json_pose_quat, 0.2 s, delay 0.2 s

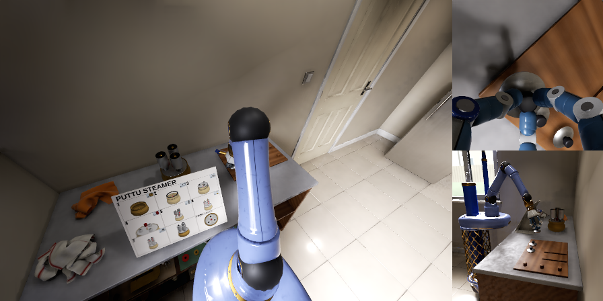R 551 -178 119, 36 -13 -92, 33 -91 26, 14, tips 0 -15 146, 13 7 146, -13 8 146. Base. Camera 15 116 785, 66 -31 -68, -42 -91 0
{"arm": {"position": [0.551, -0.178, 0.119], "rotation": [0.100, 0.962, 0.187, 0.169], "gripper": 0.014, "thumb": [0.000, -0.015, 0.146], "index": [0.013, 0.007, 0.146], "middle": [-0.013, 0.008, 0.146]}, "base": [0.000, 0.000, 0.000]}

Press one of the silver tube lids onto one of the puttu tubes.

{"arm": {"position": [0.573, -0.140, 0.152], "rotation": [0.131, 0.937, 0.214, 0.245], "gripper": 0.000, "thumb": [0.000, 0.000, 0.139], "index": [-0.005, -0.003, 0.135], "middle": [0.005, -0.003, 0.136]}}
